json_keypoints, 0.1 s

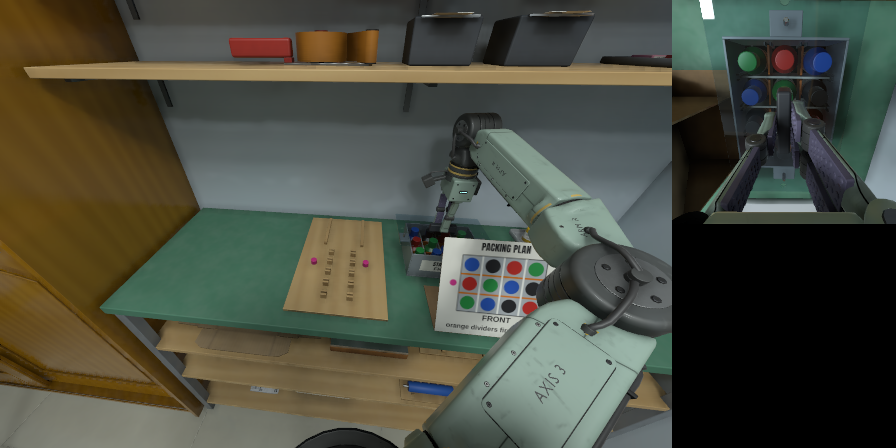R 786 -229 144, 0 0 -100, 100 0 0, 13. Base. Camera 243 9 527, 80 9 -60, 11 -99 0
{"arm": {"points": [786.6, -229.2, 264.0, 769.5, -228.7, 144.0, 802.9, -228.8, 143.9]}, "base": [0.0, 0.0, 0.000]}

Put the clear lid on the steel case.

{"arm": {"points": [785.9, -230.8, 263.8, 775.4, -230.6, 143.8, 795.7, -230.7, 143.8]}, "base": [0.0, -0.1, 0.000]}
